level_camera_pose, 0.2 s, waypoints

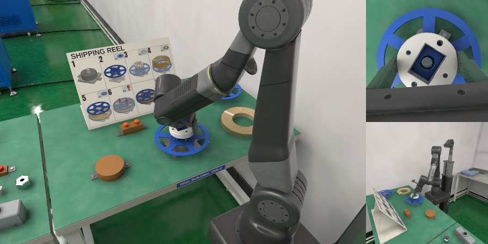R 8 578 712, 19 90 39, 90 0 -44, 91. Base. Camera 1464, 1 62 79, 100 -2 0
R502644428519590539590500456091 B500500500

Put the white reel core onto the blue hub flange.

R502646428519590540590501456081
